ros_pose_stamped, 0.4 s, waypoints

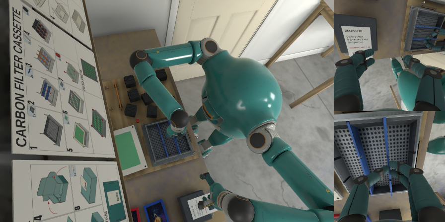R 350 30 60, -7 1 -100, -98 16 7, 0, tips 0 -9 145, 12 7 147, -12 8 147. L 367 297 186, -1 -33 -94, -14 -93 33, 67, tips 0 43 145, 12 -42 147, -12 -42 147. Base. Camera 608 233 1004, -27 -33 -91, -90 42 11
right_pose: {position: {x: 0.3501, y: 0.0298, z: 0.0597}, orientation: {x: 0.647, y: -0.762, z: -0.025, w: 0.024}}
right_gripper: {position: 0.0000}
right_thumb: {thumb_x: 0.0000, thumb_y: -0.0087, thumb_z: 0.1445}
right_index: {index_x: 0.0115, index_y: 0.0072, index_z: 0.1468}
right_middle: {middle_x: -0.0115, middle_y: 0.0078, middle_z: 0.1466}
left_pose: {position: {x: 0.3675, y: 0.2970, z: 0.1857}, orientation: {x: 0.984, y: -0.068, z: 0.008, w: 0.167}}
left_gripper: {position: 0.0673}
left_thumb: {thumb_x: 0.0000, thumb_y: 0.0428, thumb_z: 0.1454}
left_index: {index_x: 0.0115, index_y: -0.0416, index_z: 0.1465}
left_middle: {middle_x: -0.0115, middle_y: -0.0416, middle_z: 0.1465}
base: {forward: 0.0000, left: 0.0000, turn_left: 0.000}

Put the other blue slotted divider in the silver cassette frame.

right_pose: {position: {x: 0.3503, y: 0.0298, z: 0.0505}, orientation: {x: 0.647, y: -0.762, z: -0.030, w: 0.030}}
right_gripper: {position: 0.0002}
right_thumb: {thumb_x: 0.0000, thumb_y: 0.0002, thumb_z: 0.1408}
right_index: {index_x: 0.0115, index_y: -0.0008, index_z: 0.1432}
right_middle: {middle_x: -0.0115, middle_y: -0.0005, middle_z: 0.1437}
left_pose: {position: {x: 0.3675, y: 0.2972, z: 0.1856}, orientation: {x: 0.984, y: -0.068, z: 0.008, w: 0.167}}
left_thumb: {thumb_x: 0.0000, thumb_y: 0.0425, thumb_z: 0.1458}
left_index: {index_x: 0.0115, index_y: -0.0419, index_z: 0.1469}
left_middle: {middle_x: -0.0115, middle_y: -0.0419, middle_z: 0.1469}
